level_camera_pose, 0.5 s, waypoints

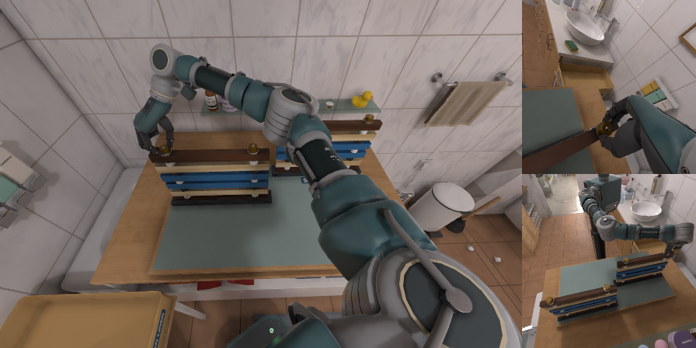R -283 388 430, 0 100 1, -73 1 -68, 17, tips 14 32 124, 24 64 125, 5 63 124, -10 40 62, -21 40 56. Base. Head -32 50. Camera 1532, 0 76 64, 100 0 0
R429597358500600501427501432017t500500500i500500500m500500500r500500500l500500500 B500500500 E500500

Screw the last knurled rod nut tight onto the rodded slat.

R429597357500600501401500514002t505527489i498485495m500489495r500501494l500501497
